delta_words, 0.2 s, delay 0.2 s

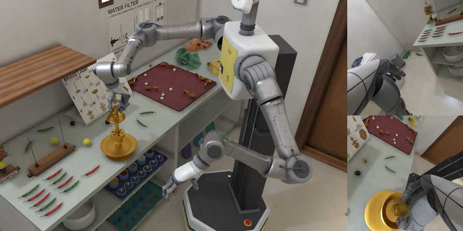R -257 913 1264, -26 94 -22, 73 34 60, 34, tips 14 25 134, 26 75 135, 6 75 135, -11 44 71. L 53 966 819, 0 100 0, 95 0 32, 104, tips 9 10 133, 25 -112 135, 7 -113 135, -11 -113 131. Base. Camera 1189, 1 60 80, 100 -2 0

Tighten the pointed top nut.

R right 0 tipaway 0 close 10t501506500i500496500m500495500r500500500 L right 0 B500500500
